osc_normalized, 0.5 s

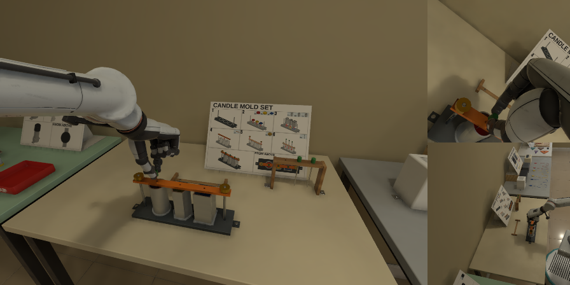R 475 162 166, 4 1 -100, 95 30 5, 0, tips 21 50 176, 23 78 178, 10 64 89, -14 61 80, -31 59 73. Base. Camera 146 -242 495, 77 47 -44, 51 -86 -2

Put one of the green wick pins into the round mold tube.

[-0.003, -0.004, -0.111, 0.000, 0.000, 0.000, 1.00, 0.000, 0.000, 0.000, 0.000, 0.000, 0.000, 0.000, 0.000, 0.000, 0.000, 0.000, 0.000, 0.000, 0.000, 0.000, 0.000, 0.000, 0.000]
